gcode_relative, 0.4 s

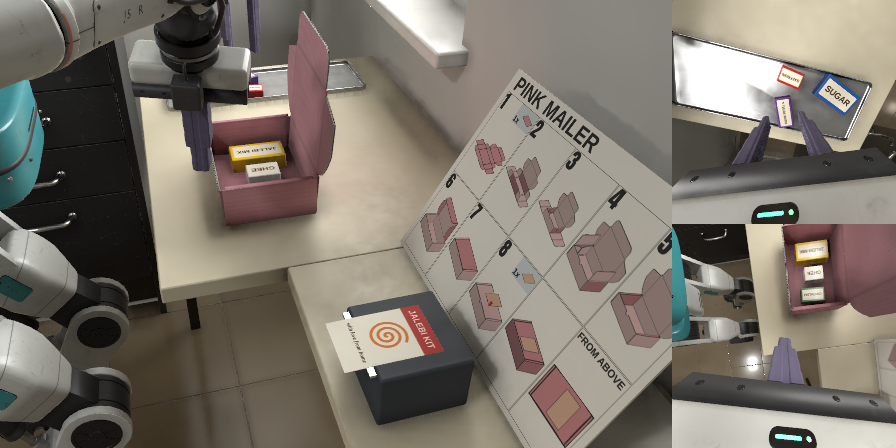R 370 -211 172, 0 28 -96, 96 -26 -7, 0. L 510 397 79, 0 0 -100, -93 -38 0, 52. Base. Camera 337 -970 607, 22 78 -59, 96 -27 1

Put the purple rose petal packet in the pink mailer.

T2 G91 G1 X-0.1 Y-1.0 Z-42.7
